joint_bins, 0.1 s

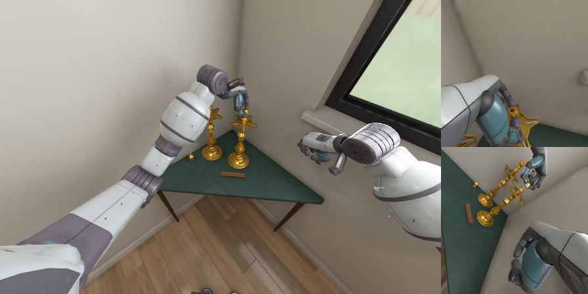R joints 23 55 -13 129 41 -75 -2, 574 -325 298, 20 -28 -94, 82 58 0, 0, tips 24 45 133, 27 71 136, 9 55 93. L joints 55 14 -30 99 39 -83 37, 752 -48 371, -8 -42 -90, -98 21 -1, 14, tips 25 -33 134, 26 -80 136, 9 -55 79. Torso joints 547. Base. Head 6 48. Camera 136 8 804, 66 7 -74, 10 -100 0

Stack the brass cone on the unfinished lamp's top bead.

128 128 128 128 128 128 128 0 128 128 128 128 128 128 128 128 128 126 128 128 127 127 130 127 0 128 128 128 128 128 128 128 128 128 128 128 128 128 128 128
